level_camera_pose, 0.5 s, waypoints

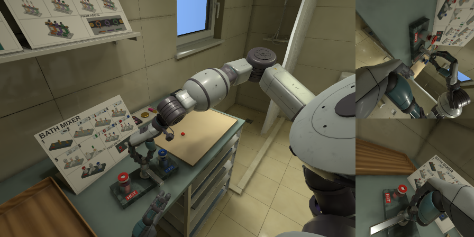R -151 560 538, -4 100 2, -100 -4 1, 12, tips 22 40 153, 34 72 154, 10 74 154. L -58 531 333, 51 -52 68, 4 -78 -63, 119, tips 21 14 152, 30 -130 154, 6 -130 154. Base. Camera 1504, -1 56 83, 100 1 0
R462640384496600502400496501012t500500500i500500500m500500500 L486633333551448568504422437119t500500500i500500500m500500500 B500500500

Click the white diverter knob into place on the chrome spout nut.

R462641385497600502400497501000t503529489i497488496m498485494 L485633334551448568504422437119
